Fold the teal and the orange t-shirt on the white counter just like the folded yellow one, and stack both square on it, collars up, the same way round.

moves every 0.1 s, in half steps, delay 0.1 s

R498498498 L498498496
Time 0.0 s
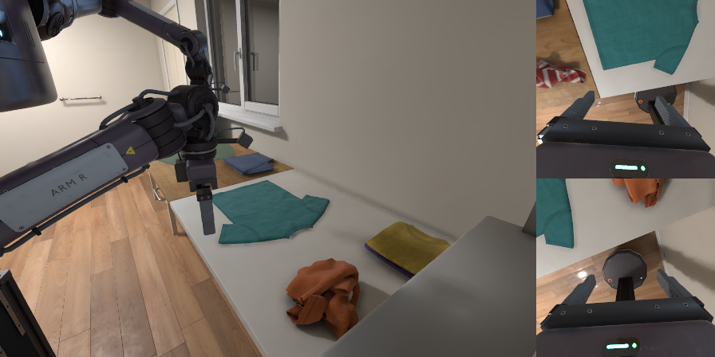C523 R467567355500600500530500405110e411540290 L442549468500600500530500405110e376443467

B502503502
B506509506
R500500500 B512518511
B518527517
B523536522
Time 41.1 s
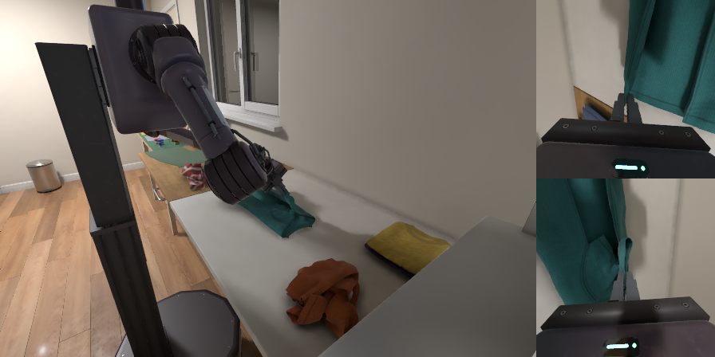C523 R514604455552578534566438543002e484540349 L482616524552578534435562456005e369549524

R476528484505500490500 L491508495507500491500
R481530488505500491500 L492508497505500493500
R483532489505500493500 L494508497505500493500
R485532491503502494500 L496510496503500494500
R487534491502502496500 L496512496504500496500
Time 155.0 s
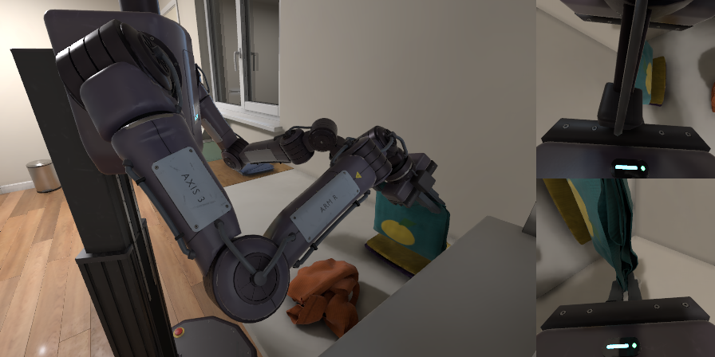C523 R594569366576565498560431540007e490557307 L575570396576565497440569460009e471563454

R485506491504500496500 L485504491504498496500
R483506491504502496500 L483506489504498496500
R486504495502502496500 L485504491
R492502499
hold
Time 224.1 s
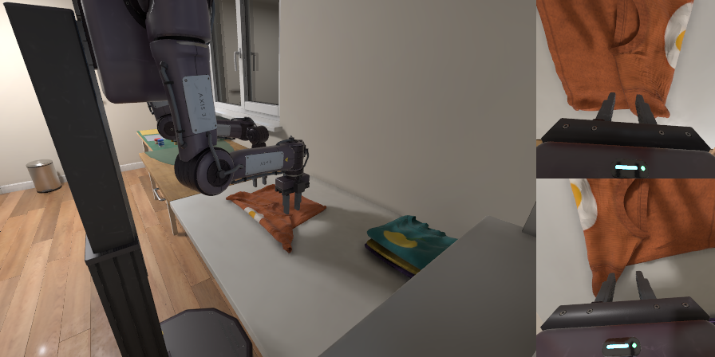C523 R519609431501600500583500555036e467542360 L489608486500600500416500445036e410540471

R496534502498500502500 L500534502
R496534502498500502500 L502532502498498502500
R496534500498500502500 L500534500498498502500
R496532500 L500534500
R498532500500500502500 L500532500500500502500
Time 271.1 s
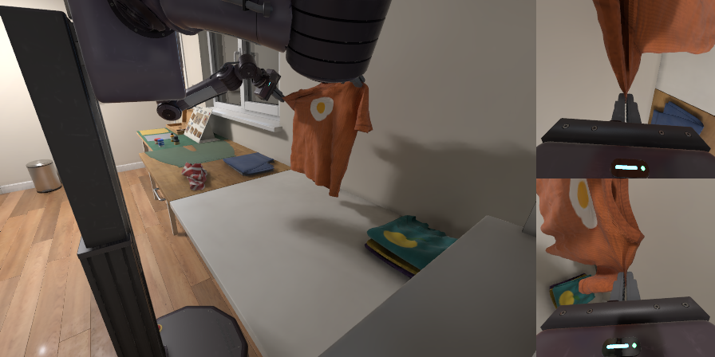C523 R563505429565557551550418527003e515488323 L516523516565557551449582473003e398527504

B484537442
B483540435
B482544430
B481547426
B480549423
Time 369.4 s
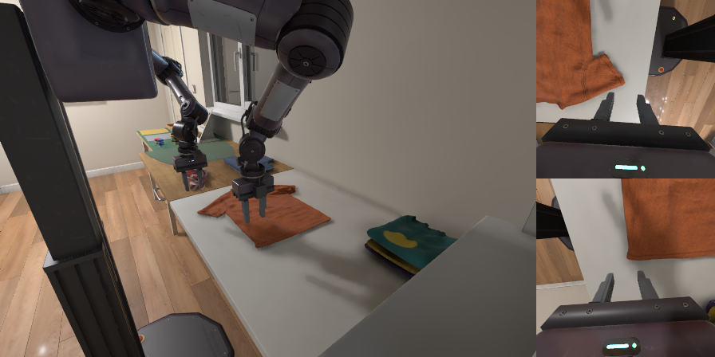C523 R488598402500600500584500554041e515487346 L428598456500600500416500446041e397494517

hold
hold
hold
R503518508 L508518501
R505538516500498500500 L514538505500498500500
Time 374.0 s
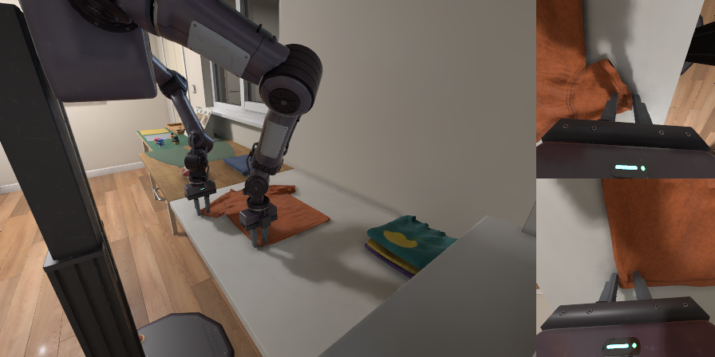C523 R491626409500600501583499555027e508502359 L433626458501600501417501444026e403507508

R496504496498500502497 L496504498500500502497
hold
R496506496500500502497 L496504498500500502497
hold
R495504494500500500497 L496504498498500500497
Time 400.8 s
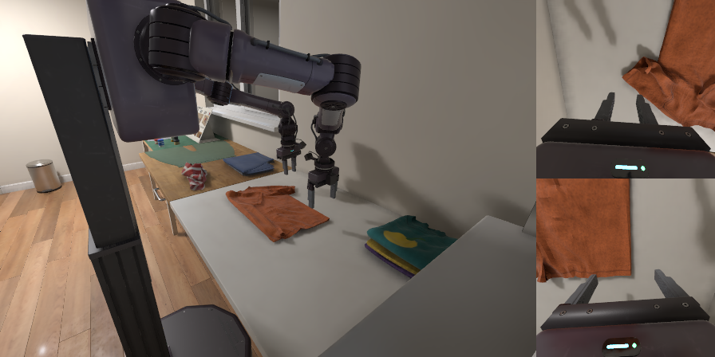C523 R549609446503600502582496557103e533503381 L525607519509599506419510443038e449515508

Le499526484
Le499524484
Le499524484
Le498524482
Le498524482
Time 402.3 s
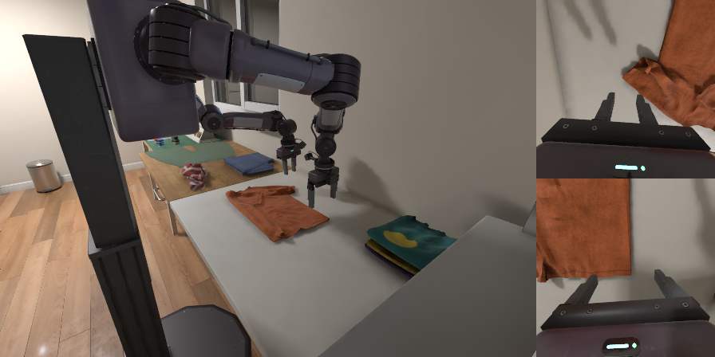C523 R549609446503600502582496557103e533503381 L525607519509599506419510443038e441539494

Le496518474
Le496516474
R500504498500500500496 L500504496500500500497
R504512496498502502500 L505514491498502504500
R505520493 L511518489497502506500
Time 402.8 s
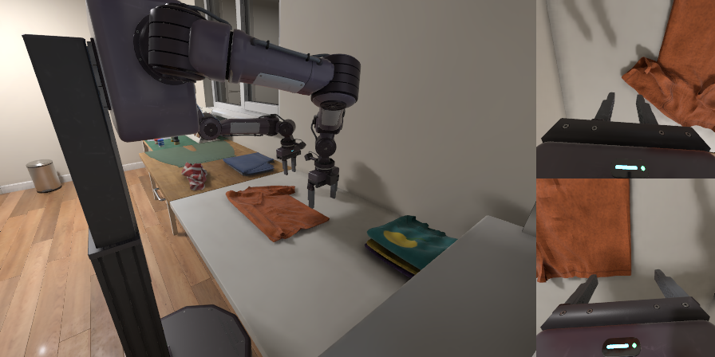C523 R549609446503600502582496557103e532504381 L525608519508600505419510443038e438545487

R505522493498502502500 L511522489497502506500
R503522494498502502496 L507522489496502504500
R502520496500502502500 L503520492496502504500
R500520496500500502496 L501522492496502504500
R498522496 L499522494496500504500
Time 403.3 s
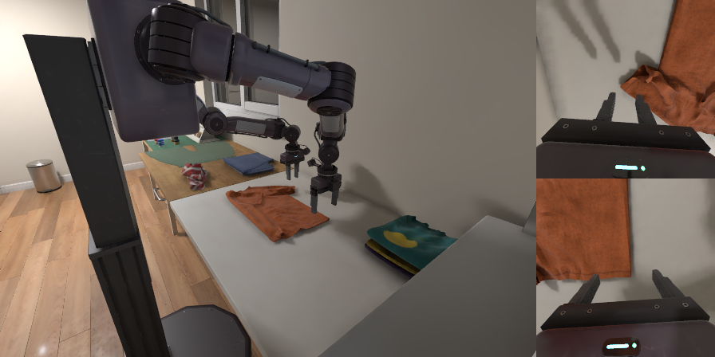C523 R551615445501600500583499556095e531507384 L528614516502600501417503444035e445538489

R498522498500502500496 L498522496
R498522498 L498522498
R498522498500500500496 L498524498
R498522498 L498524498
R498516498500500500496 L494516497
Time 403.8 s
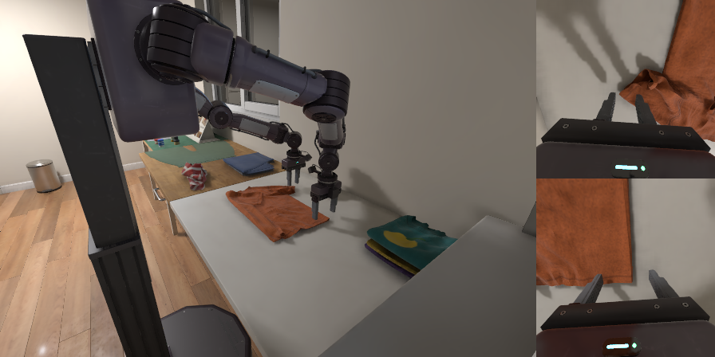C523 R551622445500600500583500555083e529511386 L529622516500600500417500444035e451533489

L494504497
R498498498500500500496
R498498498
R498498498500500498496
hold
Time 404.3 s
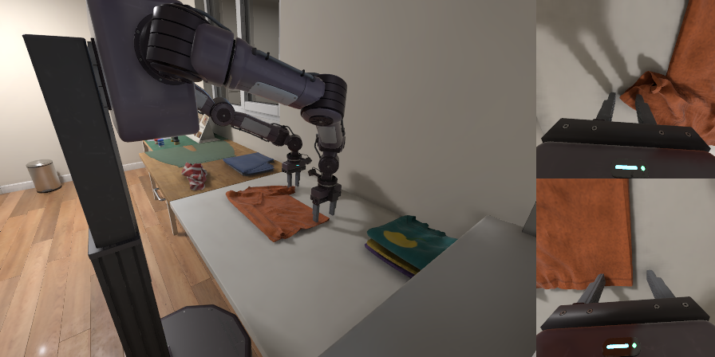C523 R551624444500600500583500555075e528512387 L529624516500600500417500444035e453530488

R498498498500500500496
hold
R498498498500500500496
L492492497
R498498498500500500496 L490492495
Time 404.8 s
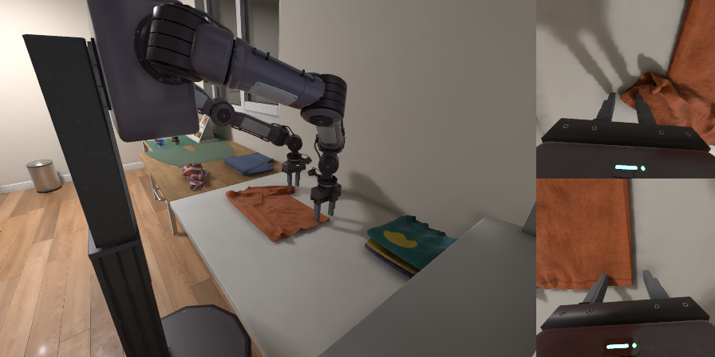C523 R551624444500600500583500555063e528513387 L529624516500600500417500444035e453530488

hold
R496498498500500500496
hold
R498498498500500500496
hold
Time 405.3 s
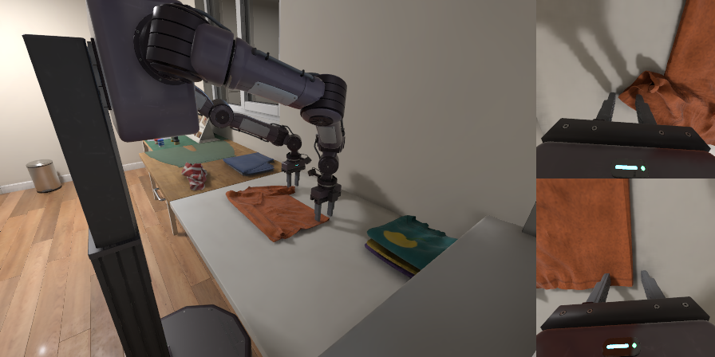C523 R551624444500600500583500555055e528513387 L529624516500600500417500444035e451532488

R498500500500500500496 L494498499
R498502500 L494500499
R496504498500500500496 L494502497
R496504498 L494502497
R498504498500500498496 L494502497
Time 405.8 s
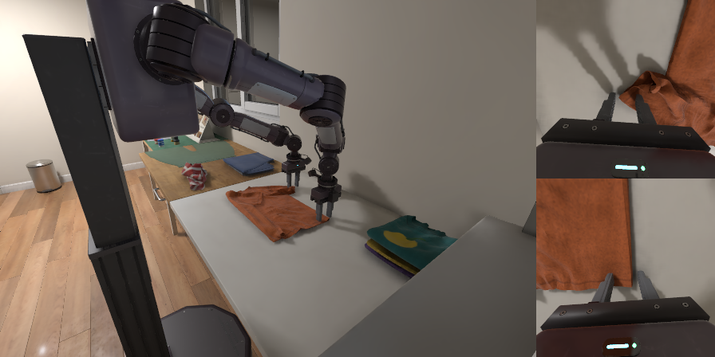C523 R551625445500600500583500555043e528513387 L529625516500600500417500444035e452531488

R498504498 L494502497
R496504498500500500496 L494502497
hold
hold
R498504500 L494502497
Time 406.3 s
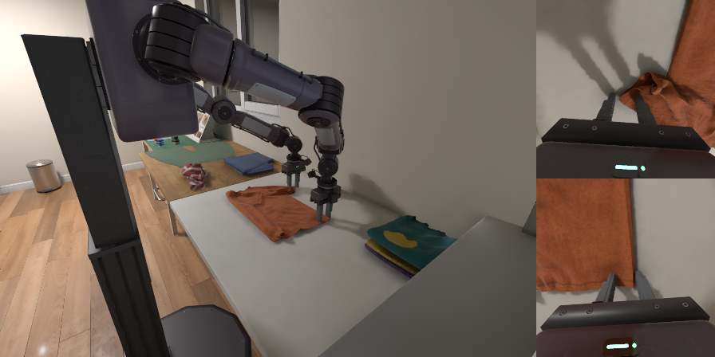C523 R551626444500600500583500555034e527514388 L529626516500600500417500444035e454529488

hold
R498504498 L492504497500500500500
hold
hold
R498504498500500500497 L492504497500500500497
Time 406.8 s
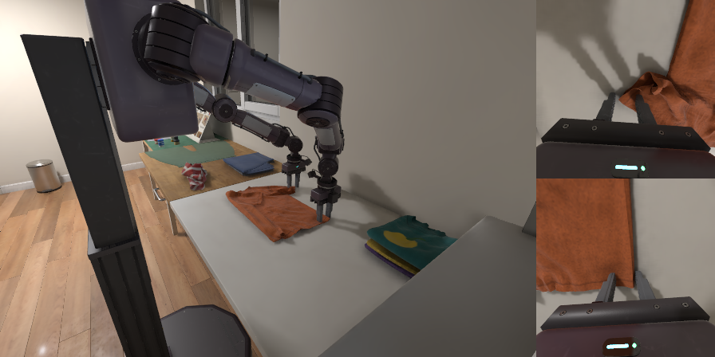C523 R551626444500600500583500555035e527514388 L529626516500600500417500444036e456527488

R496504498
L490502495
R496504496
R496504496502500498497 L490502495500500498497
R494504497 L488504495
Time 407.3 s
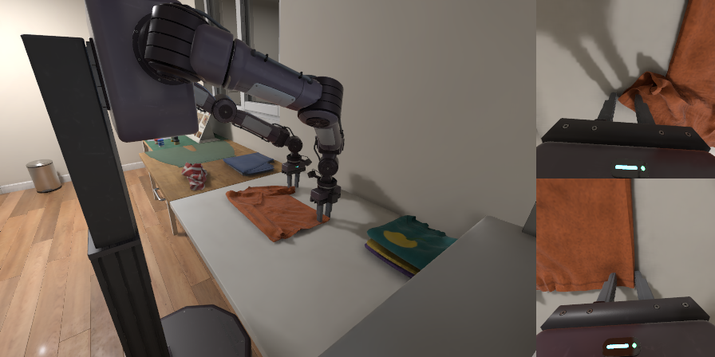C523 R551626444499600499583501556032e527514388 L529626516500600500417500444033e455528488

R494504497500500500497 L488504495500500500497
R494504497 L487504493
R496504496500500500497 L488504495500500500497
R493504495 L488504495
R494504497502500500497 L488504495500500500497
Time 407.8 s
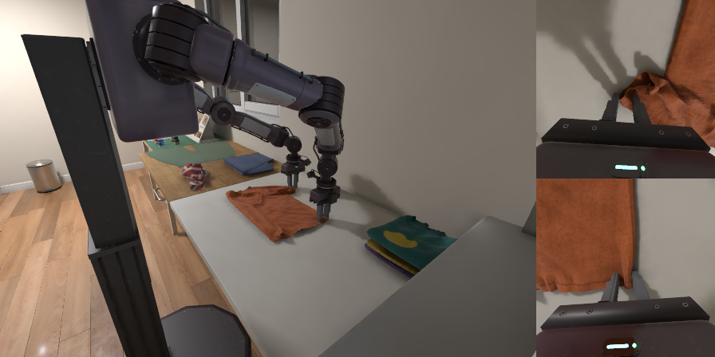C523 R550626444500600500583500556023e528514387 L528626515500600500417500445023e453530488

R493504495
R496504496500500500497 L488504495500500500497
R494506497
R496506496500500498497 L488502495500500500497
R493506495 L488504495
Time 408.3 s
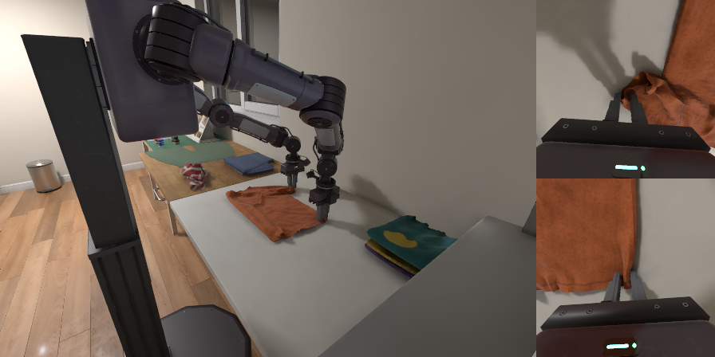C523 R549626444500600500583500556016e528514386 L528626515500600500417500445017e452532488

R493506495500500500497 L490504495500500500497
L490504495
R496506496500500500497 L490504495500500500497
R493506495 L488504495
R493504495 L490506495500500500497
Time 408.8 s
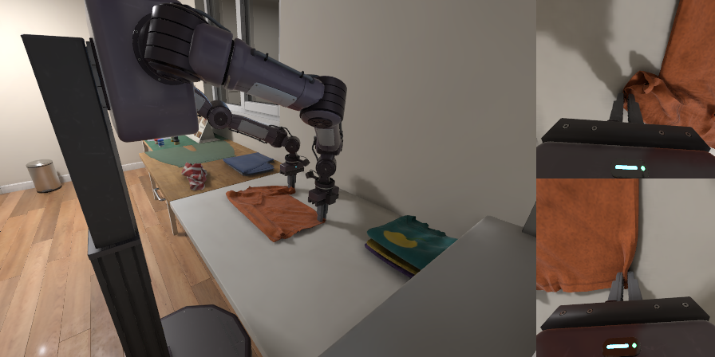C523 R549626443500600500583500556007e528514386 L527626514500600500417500445007e450534488

R493504495500500500497 L490506495
hold
L490506495
hold
R496504496 L490506495500500502508
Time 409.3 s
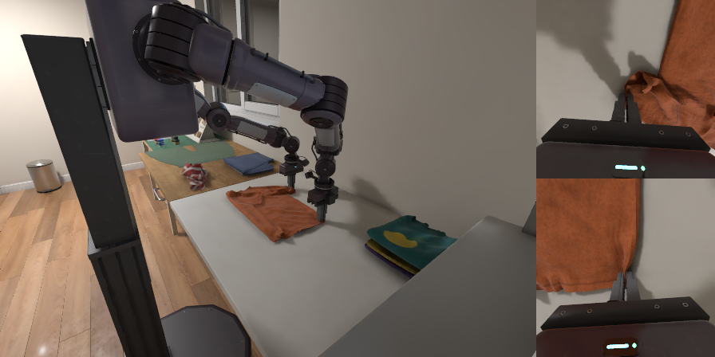C523 R548626443500600500583500556003e529514385 L526626514501600500417501445003e449535488

R496504496500500500508
hold
hold
hold
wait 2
R496498496500502500507 L490488495498500500507
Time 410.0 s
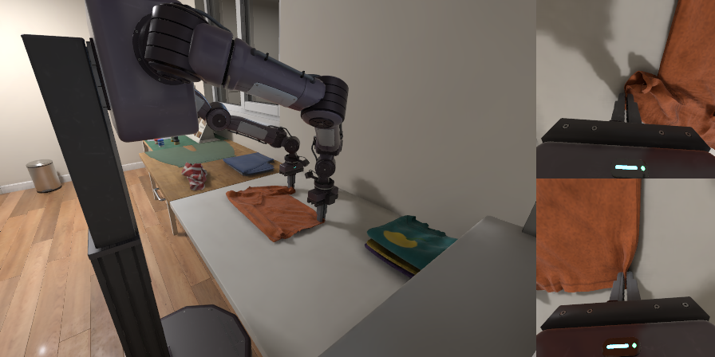C523 R548626443500600500583500556004e529513385 L526626514500600501417501445003e449535488

R496492496 L488470495
R496486496500502498500 L488456495
R494482497502500496500 L485454493502500498500
R494482497504500496500 L485456491502500496500
R493482495504500496500 L483456489502500496500
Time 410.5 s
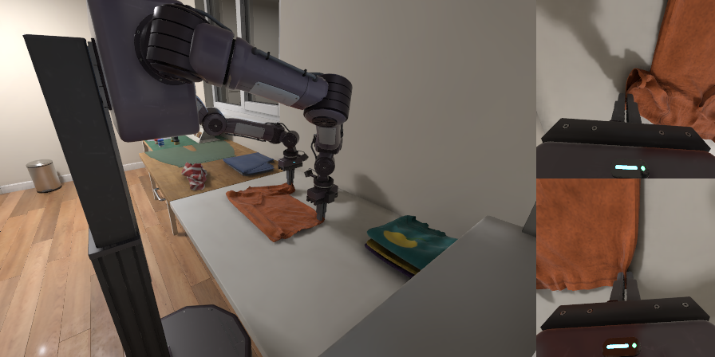C523 R547624442501600501583498555004e530512382 L525618513501600501417501445003e443541488

R493484495503500494500 L479458488504500496500
R493486495503500494500 L479462488505500493500
R491486495505500493500 L477464486505500491500
R489486493505500491500 L475464486505500491500
R487486493505500490500 L471466485505500491500
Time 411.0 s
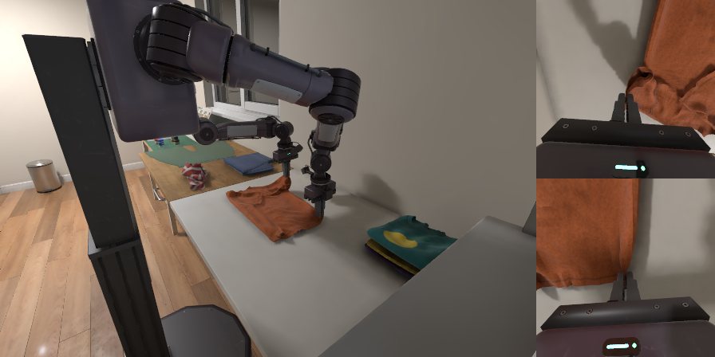C523 R546620441507600505583492555004e532510376 L520607510507600505417509445003e434549483

R489486493507500489500 L470468483505500491500
R489488493507500489500 L468470481507500489500
R487488493509500489500 L466472481509500489500
R487488493509500489500 L464476481507500489500
R487490491509500487500 L462480481507500489500
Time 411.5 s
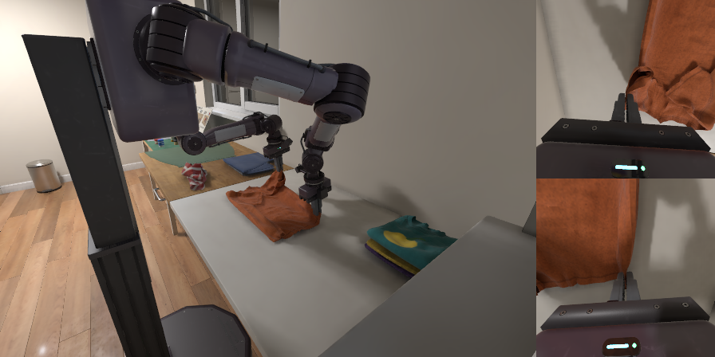C523 R543617440517598511582480554004e533508368 L512599506517598511419520446003e424557474

R485492491509500487500 L462482479509500487500
R485494491509500487500 L462484479509500487500
R485494491509500487500 L462488481509500487500
R485494491509500487500 L462492481509500487500
R485496491509500487500 L460494479509500487500
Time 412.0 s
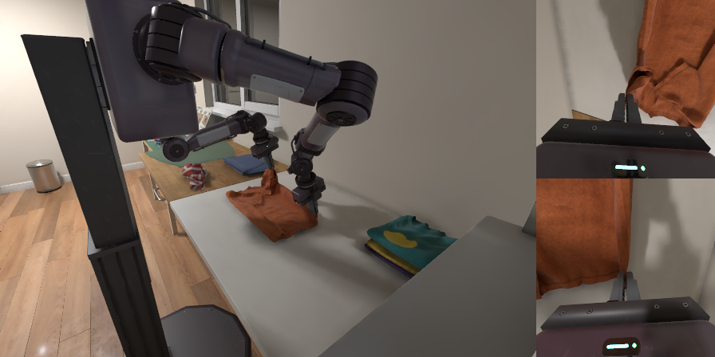C523 R540614437529594519579466552004e533508361 L502594500528594519422534448003e407561472

R483498491509500485500e499500490 L460496479509500487500
R485498493509500485500 L462500479507500487500
R487498493509500487500 L464504479507500487500
R487502491509500487500 L464508477509502487500
R487502491509500487500 L466510477509502487500
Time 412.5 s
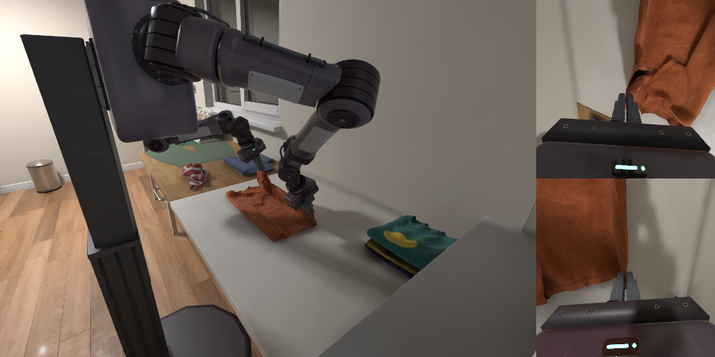C523 R536614435540588526573452548004e533508357 L491594495539588527427548451003e385554491

R487502491509500489500 L466514479507500487500
R487504491507500489500 L466518481507500487500e493420581
R487504493507498489500 L466522483507500489500e505438558
R487506493507498489500e498508502 L466524483507500489500e517460537
R491506493507500489500e496514502 L468528483507500489500e524484518
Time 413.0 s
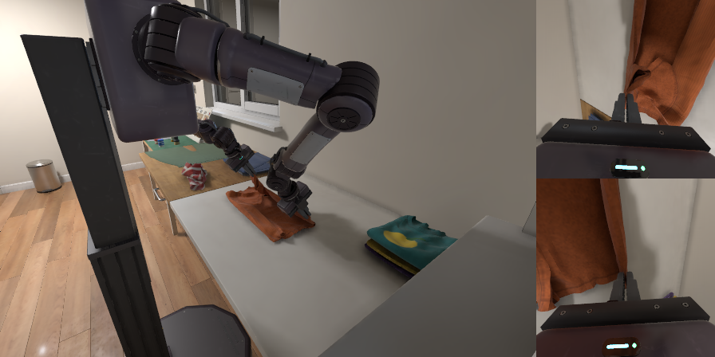C523 R533615433549581532567441545004e532509356 L483598489549581532433559455003e380533517

R491508491507500489500e497512506 L471530485505498491500e527502506
R491510493505500491500e497512512 L475530486505498491500
R491512495505500493500e497514512 L477532486505500493500
R494510497505500493500e497514512 L479534488505500493500
R493510495503500494500e497512510 L483534489503498494500
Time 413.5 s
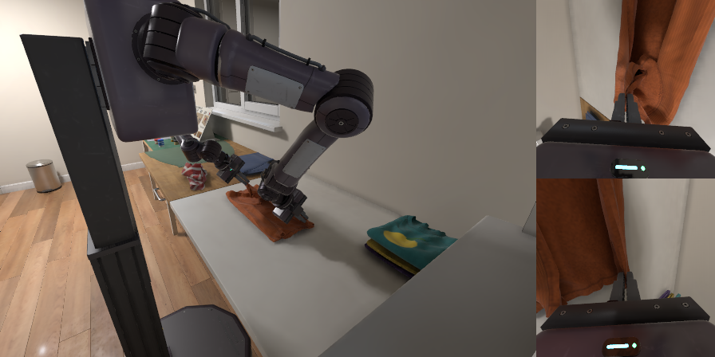C523 R531618432556574537562433541004e531512358 L475606486556575536438566459003e386532518

R494512497504500496500e495514509 L485536491504498496500
R496512496e495516507 L487538491
R496512496502500498500e494516503 L491540495502500498500
R496512498e492518501 L496538496
R498508500 L496522496
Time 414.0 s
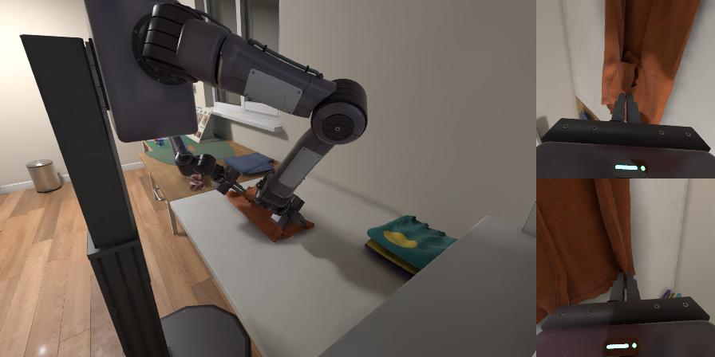C523 R530621431558571539560430539004e530516360 L472617484558572539441570460003e389538514

hold
hold
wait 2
L500500500
L502502500
L504502502
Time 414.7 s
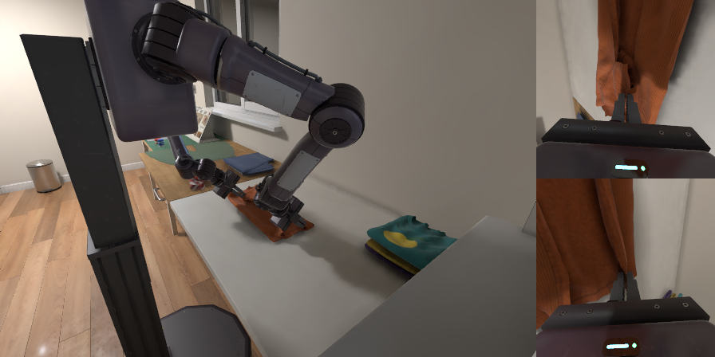C523 R530623431559571539559430539004e530517360 L472620484558571539441570460003e389538513

hold
hold
R496496496500500498500 L498496498
R493492493e497506490 L498492496502500498500
R491490493e497506484 L498492496
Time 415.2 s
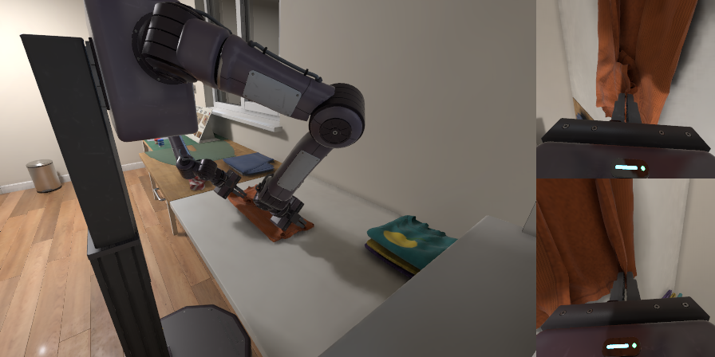C523 R530622431559571539559430539004e530517360 L473620484558571539441570460003e389538513

R491492493e497504488 L500492498
R496494496e499502494 L500494498
hold
hold
hold
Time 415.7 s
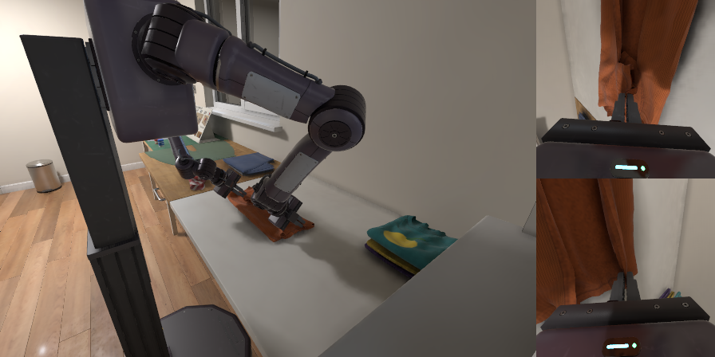C523 R528621430559571539559429539004e529518357 L473619484559571539441571461003e389539514

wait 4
L498500498
hold
hold
hold
R500500498500500500516 L498498498500500500517
hold
R498498498
hold
hold
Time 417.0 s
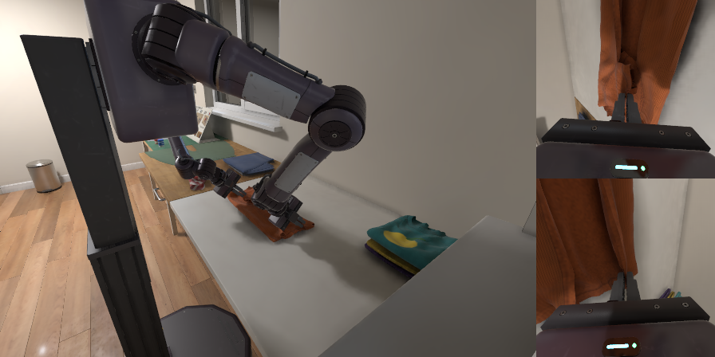C523 R528621430559571539559429539004e529518357 L472619484559571539441571461003e389539513

hold
hold
hold
Le491502495
Le474510482
Le461516473
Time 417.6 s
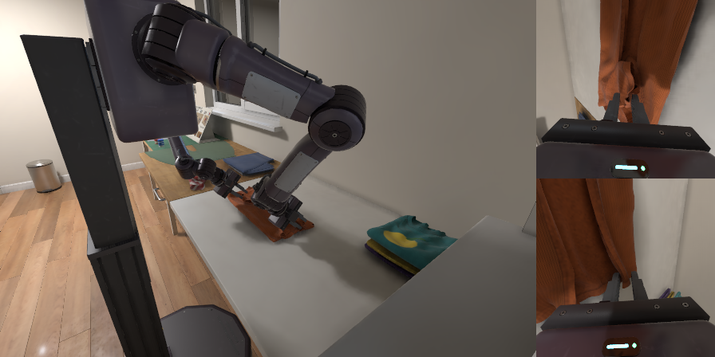C523 R528621430559571539559429539020e529518357 L473619484559571539441571461020e388539513

Le457518470
L500498498e459516468
Le461516463
Le460516461
Le462516459
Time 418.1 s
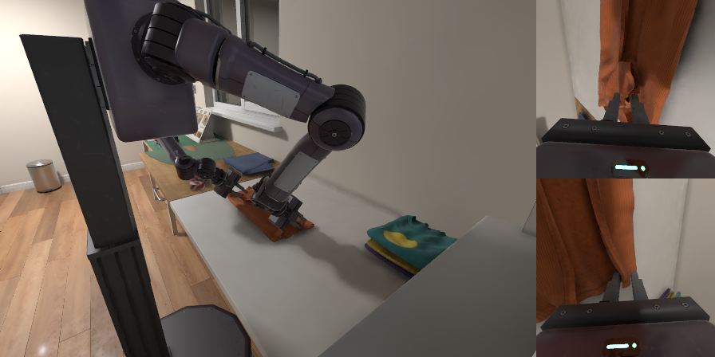C523 R528621430559571539559429539020e529518357 L473619484559571539441571461020e377544504

Le464514457
Le464514453
Le465514449
Le467512447
R493498495 L491498495e472506456
